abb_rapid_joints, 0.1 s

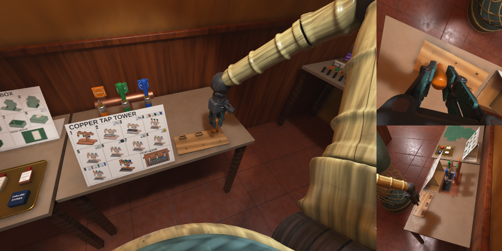R joints 139 44 10 111 -64 -45 29, 665 -425 872, 1 -1 -100, -4 100 -1, 24. Torso joints 622. Base. Camera 126 -35 1475, 66 -29 -69, -40 -92 0
MoveAbsJ [138.9,43.7,10.4,110.7,-64.3,-44.9,29.5], vmax, fine, tool0;
g_MoveTo 24.3;
Set_torso [622.0];
Set_base [0.0,0.0,0.0];

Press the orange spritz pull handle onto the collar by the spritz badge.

MoveAbsJ [138.9,40.3,14.1,109.3,-61.0,-46.8,30.0], vmax, fine, tool0;
g_MoveTo 0.0;
Set_base [-0.1,0.0,0.0];
